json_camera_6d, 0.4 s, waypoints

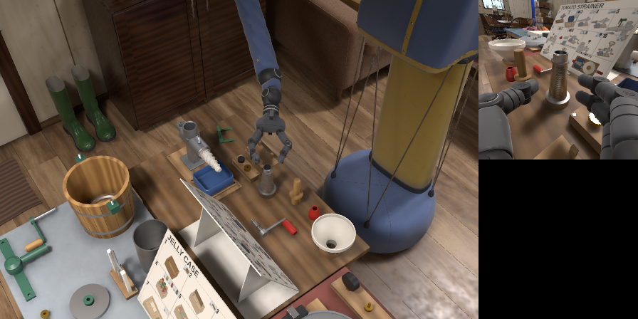R 105 -7 2004, -7 88 -47, -100 -4 7, 61, tips 0 -43 176, 15 41 178, -15 41 178. Base. Camera 1621, -3 -65 -76
{"arm": {"position": [0.105, -0.007, 2.004], "rotation": [-0.044, -0.471, -0.881, -0.997, -0.038, 0.070], "gripper": 0.061, "thumb": [0.000, -0.043, 0.176], "index": [0.015, 0.041, 0.178], "middle": [-0.015, 0.041, 0.178]}, "base": [0.000, 0.000, 0.000]}

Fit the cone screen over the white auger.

{"arm": {"position": [0.099, 0.053, 1.973], "rotation": [-0.040, -0.466, -0.884, -0.997, -0.041, 0.067], "gripper": 0.061, "thumb": [0.000, -0.043, 0.176], "index": [0.015, 0.042, 0.178], "middle": [-0.015, 0.041, 0.178]}, "base": [0.000, 0.000, 0.000]}
